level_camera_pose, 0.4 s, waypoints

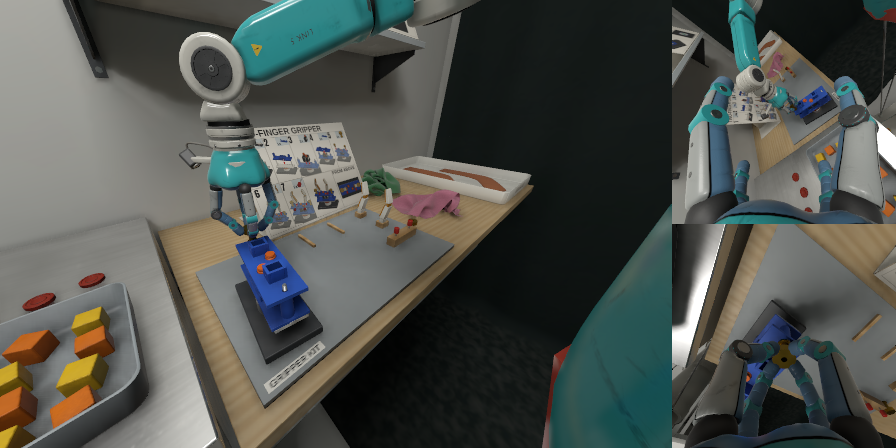R -142 179 328, 0 100 -1, 88 0 48, 18, tips 0 -16 122, 16 0 122, 0 16 122, -15 0 122. L -298 -84 101, 66 46 60, 67 0 -74, 126, tips 0 73 123, 73 0 123, 0 -73 123, -73 0 123. Base. Head -42 28. Camera 1181, 0 47 88, 100 0 0
R464545332500600499588500548018t500500500i500500500m500500500r500500500 L425479275566546560567500426126t500500500i500500500m500500500r500500500 B500500500 E500500

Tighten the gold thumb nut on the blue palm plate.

R465544332501600499592499462003t500517490i473500483m499475484r524500485 B499500500 E500499
